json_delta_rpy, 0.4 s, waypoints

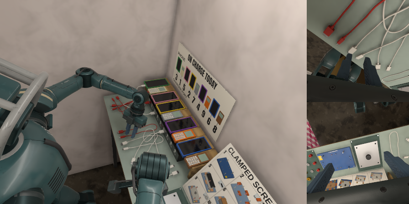R 362 -206 267, 0 0 -100, 0 100 0, 110. L 425 210 67, -28 -20 -94, 58 -81 0, 27. Base. Camera 257 -405 866, 30 68 -67, 94 -33 9

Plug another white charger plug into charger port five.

{"right": {"position": {"x": 0.2, "y": 0.0, "z": 0.4}}, "left": {"position": {"x": -24.4, "y": -2.5, "z": -11.9}, "rotation": {"roll": 0.0, "pitch": -0.1, "yaw": -25.8}}, "base": {"forward": 0.3, "left": 0.0, "turn_left": 0.0}}
